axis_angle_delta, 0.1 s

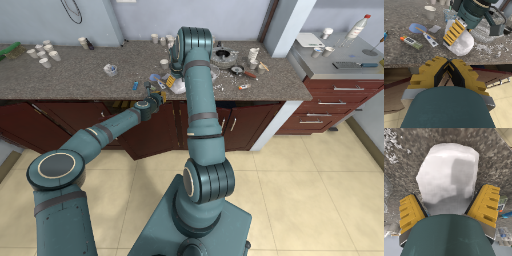R 483 -674 36, 17 -14 -98, 37 93 -7, 87. L 470 -494 78, 24 -90 -36, -96 -28 4, 0. Camera 44 -63 611, 27 -50 -82, -88 -48 0

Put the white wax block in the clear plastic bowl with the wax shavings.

right position: 0.0 0.0 0.0; gripper: 7.6
left position: 0.0 0.0 0.0; gripper: 0.0
